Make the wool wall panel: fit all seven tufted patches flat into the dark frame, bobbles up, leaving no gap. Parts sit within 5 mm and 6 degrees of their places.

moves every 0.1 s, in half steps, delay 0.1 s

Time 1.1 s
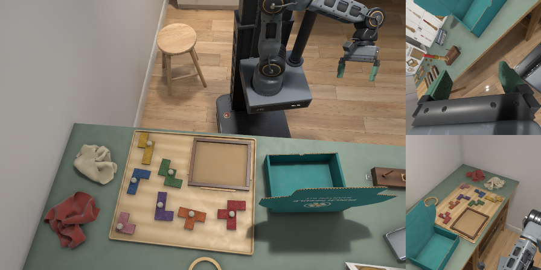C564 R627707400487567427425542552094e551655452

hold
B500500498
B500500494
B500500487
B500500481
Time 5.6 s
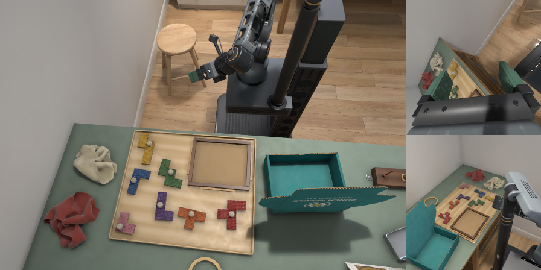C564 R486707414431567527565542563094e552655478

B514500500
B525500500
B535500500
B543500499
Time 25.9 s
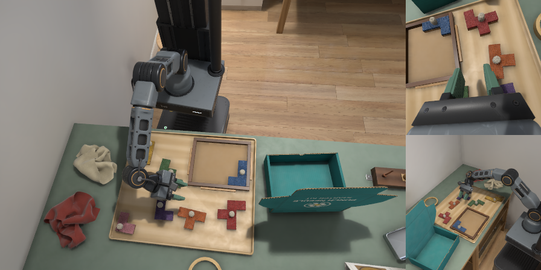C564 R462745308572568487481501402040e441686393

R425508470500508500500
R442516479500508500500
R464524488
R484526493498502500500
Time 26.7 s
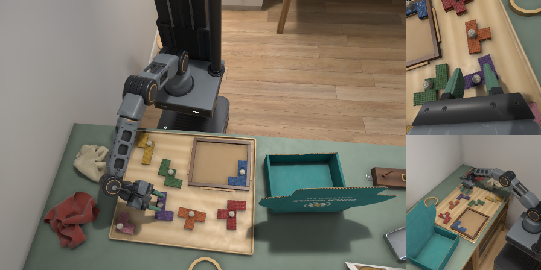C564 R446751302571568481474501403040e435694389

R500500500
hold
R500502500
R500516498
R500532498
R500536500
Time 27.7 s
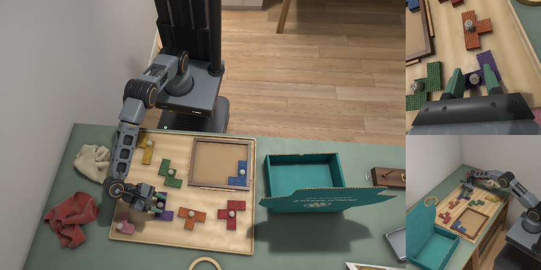C564 R446759302571568481474501404040e434698387

R500502500
R500500500500500500460
hold
hold
hold
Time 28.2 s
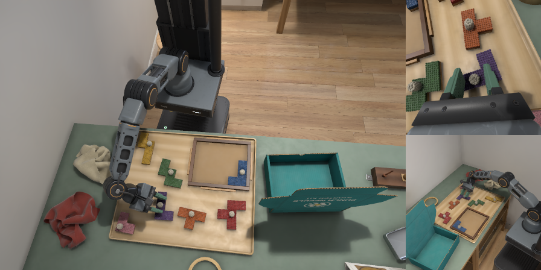C564 R446760302571568481474501404033e434698387

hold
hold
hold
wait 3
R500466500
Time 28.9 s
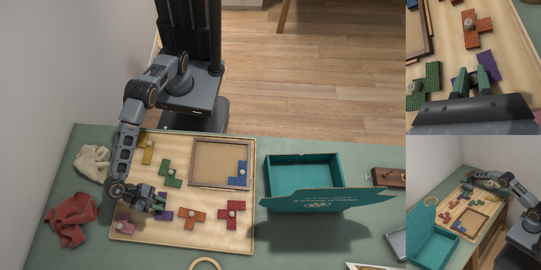C564 R446760302571568481474501404020e434698387

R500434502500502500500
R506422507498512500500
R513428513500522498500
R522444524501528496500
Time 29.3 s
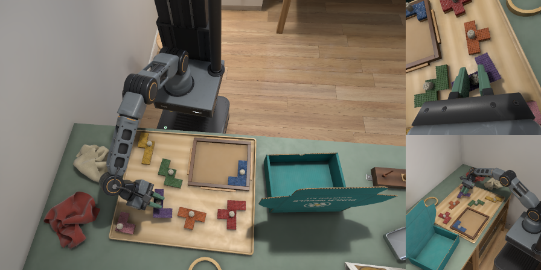C564 R446746302569568476467500405021e437687394

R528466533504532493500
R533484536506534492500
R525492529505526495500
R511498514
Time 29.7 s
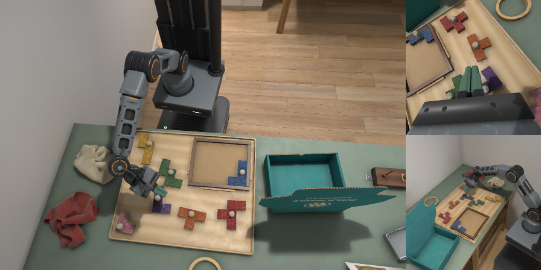C564 R453740309565566462446505416000e441674405

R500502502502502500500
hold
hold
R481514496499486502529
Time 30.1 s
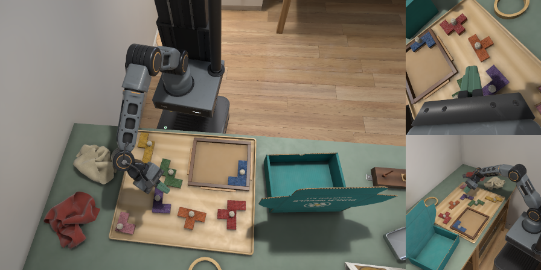C564 R453740310564566461444507418000e442673405

R461528492497470505540
R455536492497464505500
R462536494497466505500
R472534496497472505500
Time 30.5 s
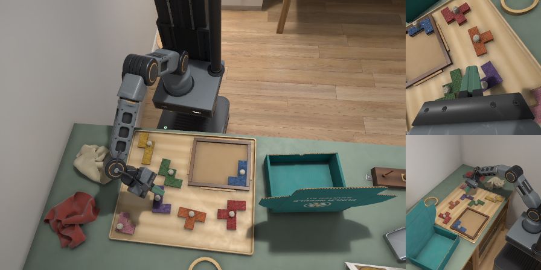C564 R446746309569567474462503407001e436684396

R483532498497478503500
R494518501
R498506500
hold
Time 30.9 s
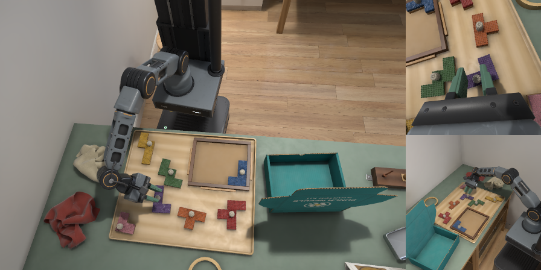C564 R442751309571568482475501403037e434689393

R500500500500500500500
hold
hold
R501516498500500502500
R501532496
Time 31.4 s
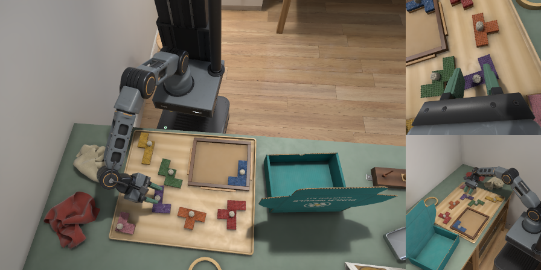C564 R442751309571568482475501403040e434689393

R499536496
R500530500
R500520502
R500512500
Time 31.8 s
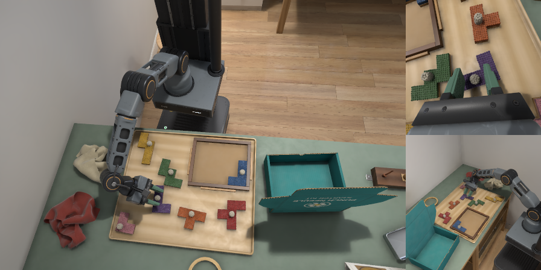C564 R443759308571569482475501403040e433692391

hold
hold
R500500500500498500460
hold
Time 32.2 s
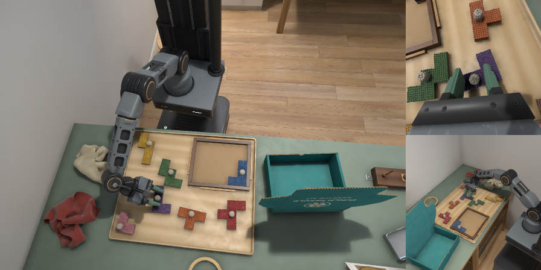C564 R443760308571569483475501403040e433692391

hold
R500498500
hold
hold
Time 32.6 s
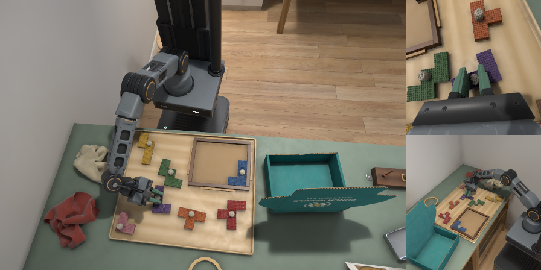C564 R443760308571569483476501403020e433692391

hold
hold
R500464500
R500430502500502500500
R508420508498514500500
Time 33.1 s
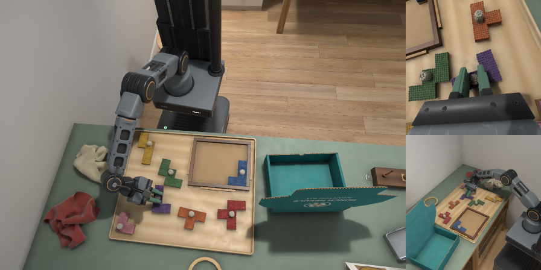C564 R443754308571569483475501403020e434689393

R515430513498524499500
R526448523499530496500
R531470530503536495500
R535486535507536494500
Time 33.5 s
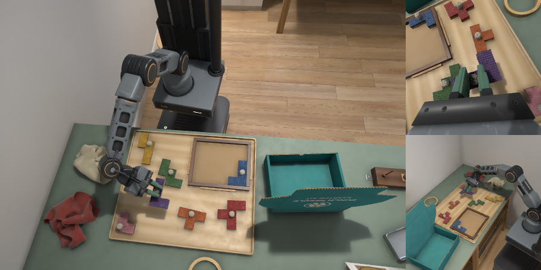C564 R447741312567567468457501410020e439674405

R535494537507536494500
R532498534505536497500
R534500533505536497500
R534500533505536497500
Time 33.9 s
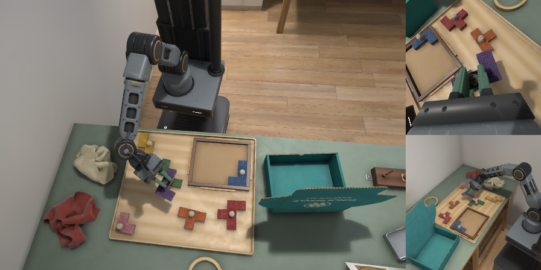C564 R455740320558567453433507426020e446665417

R532500534504536499500
R532500534504536499500
R533500536504536499500
R533500536502536500500
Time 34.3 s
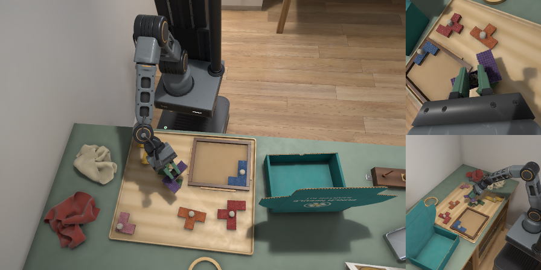C564 R462740327544568441415510448020e451659429

R533498537500538500500
R536500539500538500500
R538500540500536500500
R539500544500536500500
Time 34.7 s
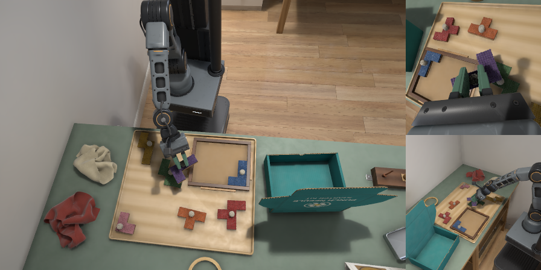C564 R470740336525568431404510475020e456656441

R544500547498538500500
R547500553498536500500
R551504560498536500500
R556510565499536504500
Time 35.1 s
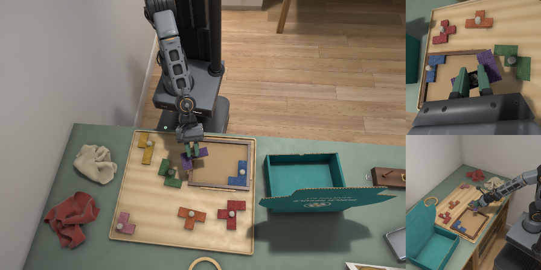C564 R480740347504567426400509503020e457655450

R558522563501532506500
R542542548506526509500
R522556526509520512500
R510552510506512509500
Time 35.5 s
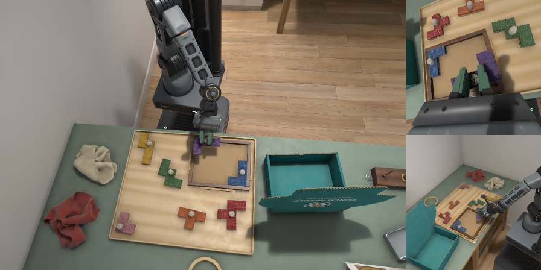C564 R490746360483568429403503526020e462655445

R502538501
R498518500
hold
hold
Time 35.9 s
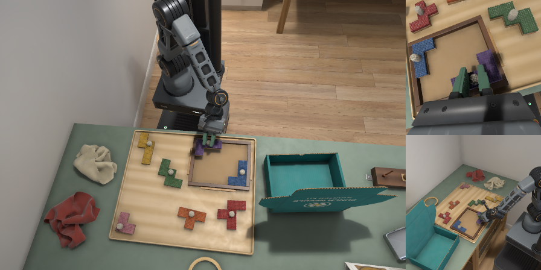C564 R490753360478569431404500530020e465656441

hold
hold
R502504500
R502508500
R502512500
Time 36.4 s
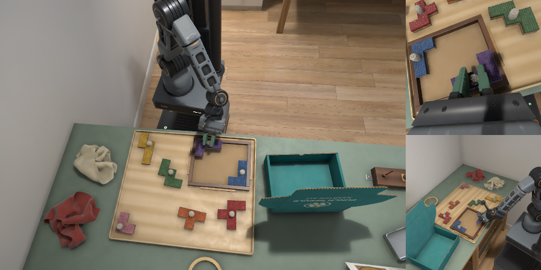C564 R491754360479569431404500529020e466657440

R500514500
R500514500
R498514500
R497512503
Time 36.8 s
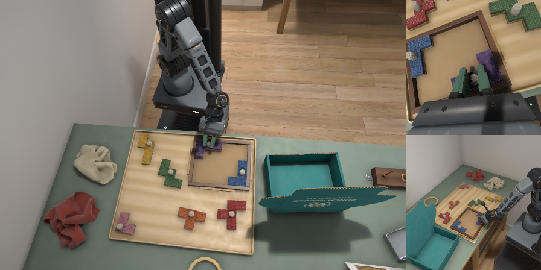C564 R491757360479569431404500529020e468657438

R496510507
R497506505
R500504500
hold
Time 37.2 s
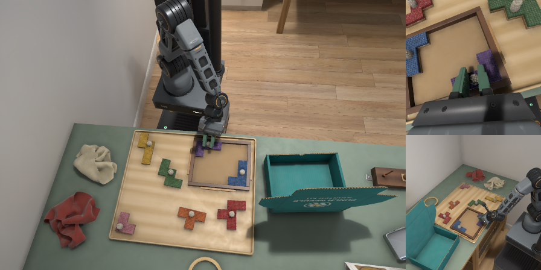C564 R490758361479569431404500529020e468657438

R500502500
hold
hold
R500502500500500500510
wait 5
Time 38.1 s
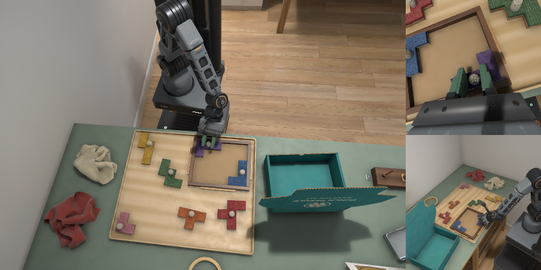C564 R490759361479569431404500529030e468658437

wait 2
R498468499500500498500
R490440492500498498511
R468438477499488496500
R447454457499480496500
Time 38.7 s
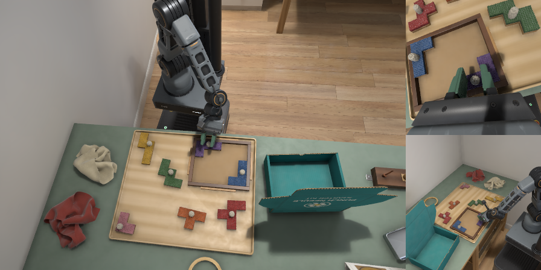C564 R489750360481569430404501527030e461655445

R428474453502474500500
R420492457507470503500
R419500469507468504500
R419500480505466505500
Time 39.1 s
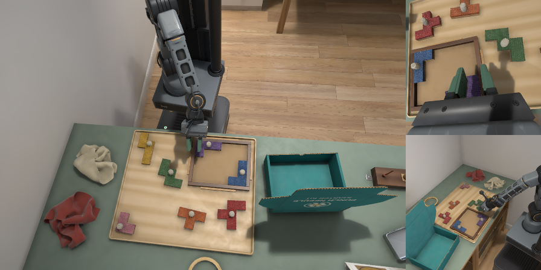C564 R473746350496571430400501507030e456655447

R424498493503468505500
R427498503501468506500
R429500512501468506500
R430500518499468504500
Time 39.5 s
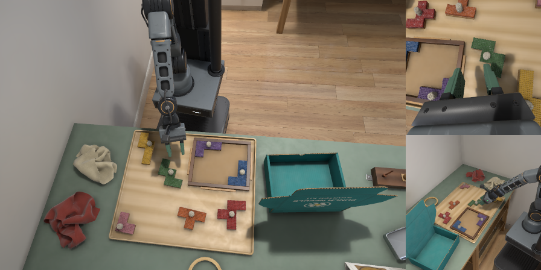C564 R454746349513573433403497478041e454655448

R430500526497468503500
R430500535496468501500
R434500544496472501500
R437502547496474499500
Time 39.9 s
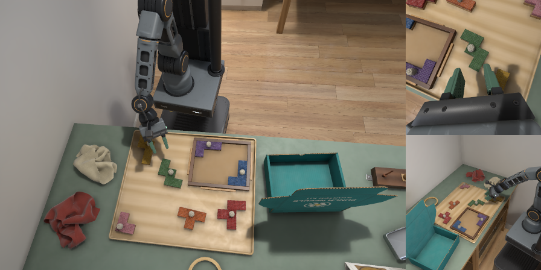C564 R440745356527571435410496457041e452655448

R447510545497480497500
R459518536501486494500
R479524523503488493500
R494526510503490493500
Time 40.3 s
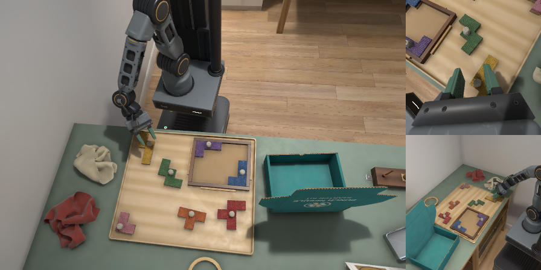C564 R430748365539569438417498445041e447656444

R499518502
R500506500502498500500
hold
hold
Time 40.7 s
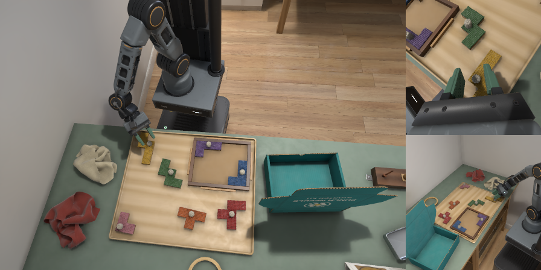C564 R429751366543568441419500441041e445656442

hold
R500516500
R500534498502502500500
R500538498
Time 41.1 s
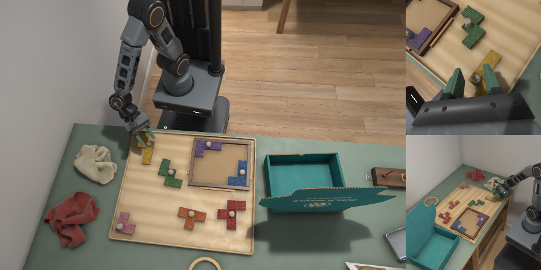C564 R429753366543569441419501442041e443657440

R500530500
R500520502
R500512500
hold
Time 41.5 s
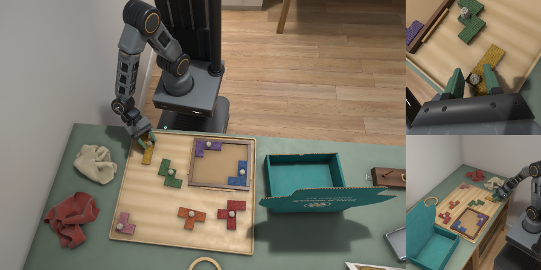C564 R429759365542569441418501442041e441658436

hold
R500500500500500500460
hold
hold
hold
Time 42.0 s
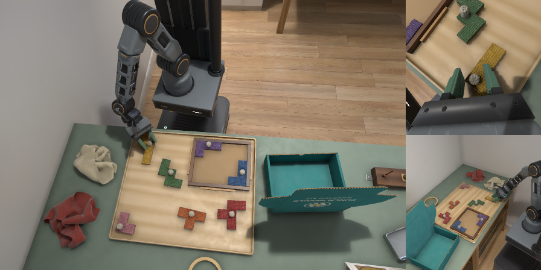C564 R429759365542569441418501442041e440658436

hold
hold
hold
hold
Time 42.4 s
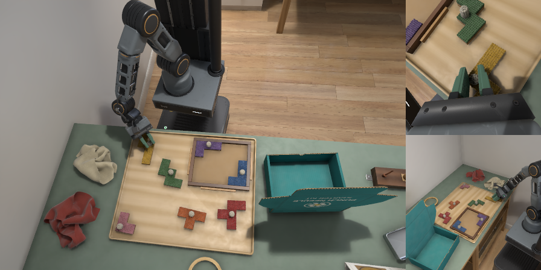C564 R429759365542569441418501442020e440658436

hold
hold
R500466500
R502434500
R509422494495506505500
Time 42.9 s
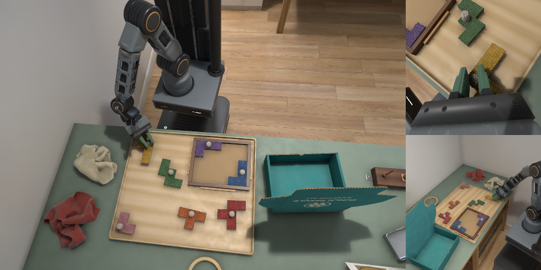C564 R429752365542569441418501442019e444656441

R518428479490516510500
R538446460492524510500
R559466445495528505500
R570482441496530501500
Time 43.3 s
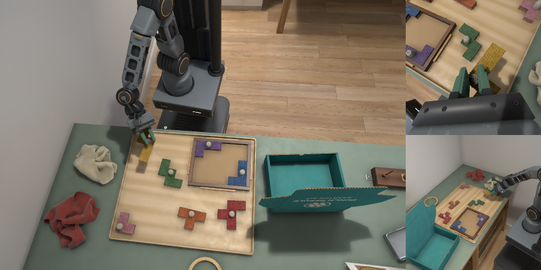C564 R438740357527568432410493457019e453655452

R572494448500532498500
R568500456501534496500
R567500462501536494500
R565500471501536494500
